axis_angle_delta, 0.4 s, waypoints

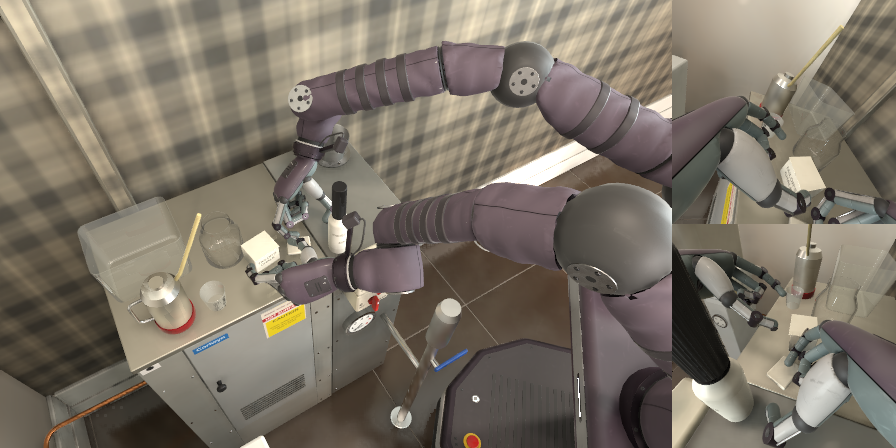R 702 -96 32, -40 31 -86, 70 72 -7, 33, tips 15 7 126, 15 76 127, 6 35 80, -9 32 70, -22 32 63. L 744 10 80, 72 -51 -47, -57 -82 0, 49, tips 15 3 139, 15 -87 140, 7 -35 80, -8 -32 70, -22 -32 63. Camera 518 435 800, 15 -58 -80, -97 -26 1

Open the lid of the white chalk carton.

right position: 0.1 0.0 -0.7; gripper: 3.3; thumb: 0.0 0.0 0.0; index: 0.0 0.0 0.0; middle: 0.0 0.0 0.0; ring: 0.0 0.0 0.0; little: 0.0 0.0 0.0
left position: 0.0 0.0 0.0; gripper: 4.9; thumb: 0.0 0.0 0.0; index: 0.0 0.0 0.0; middle: 0.0 0.0 0.0; ring: 0.0 0.0 0.0; little: 0.0 0.0 0.0
